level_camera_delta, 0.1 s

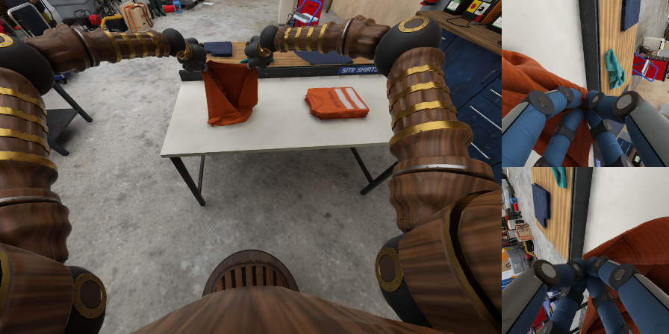R 10 399 951, -22 58 79, -57 58 -58, 3, tips 0 -9 180, 11 1 182, -2 13 181, -8 2 182. L -253 400 930, 7 57 82, -67 -57 47, 9, tips 0 11 180, 15 -3 182, 0 -17 182, -12 -1 183. Base. Head -5 55. Camera 706, 0 82 57, 100 0 0

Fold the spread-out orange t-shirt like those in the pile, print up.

R503500500500500499497t500533475i450499459m502452460r548499459 L496500500500499501491t500496497i493503497m500509496r509501496 B500500500 E499500
